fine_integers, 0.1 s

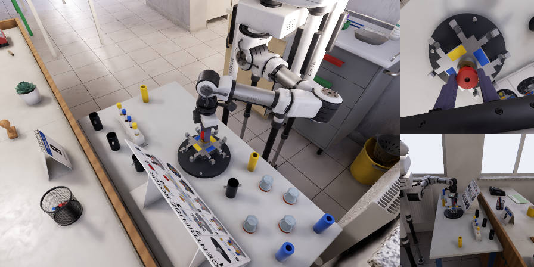R 581 61 132, 0 0 -100, 53 85 0, 35. Base. Camera 1035 432 774, -51 -44 -74, -68 74 2
58141,6146,13222,8604,30205,15,3474,0,0,0

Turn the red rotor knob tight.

58143,6145,13230,9196,30045,36,2487,-10,16,0
